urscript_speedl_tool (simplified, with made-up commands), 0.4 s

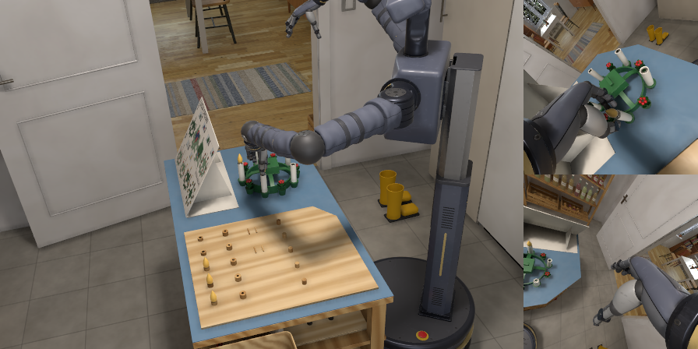R 104 680 2012, 0 100 0, -93 0 36, 96, tips 15 -12 123, 21 106 124, 4 106 125, -13 107 122, -28 104 102. L -78 1040 1663, 0 100 -7, -3 -7 -100, 26, tips 15 -26 125, 24 -68 126, 7 -67 125, -10 -41 66, -22 -40 58. Base. Camera 1161, -4 54 84, 100 8 0

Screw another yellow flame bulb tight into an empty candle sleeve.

right: speedl(in_tool([0.000, 0.000, 0.000, 0.00, 0.00, 0.00]), a=5)
right: rq_move(0)
right: set_thumb([0.000, 0.000, 0.000])
right: set_index([0.000, 0.000, 0.000])
right: set_middle([0.000, 0.000, 0.000])
right: set_ring([0.000, 0.000, 0.000])
right: set_little([0.000, 0.000, 0.000])
left: speedl(in_tool([0.000, 0.000, -0.001, -0.19, 0.16, -1.45]), a=5)
left: rq_move(185)
left: set_thumb([0.000, 0.000, 0.000])
left: set_index([0.000, 0.000, 0.000])
left: set_middle([0.000, 0.000, 0.000])
left: set_ring([0.000, 0.000, 0.000])
left: set_little([-0.001, 0.003, 0.001])
set_base([0.000, 0.000, 0.000])
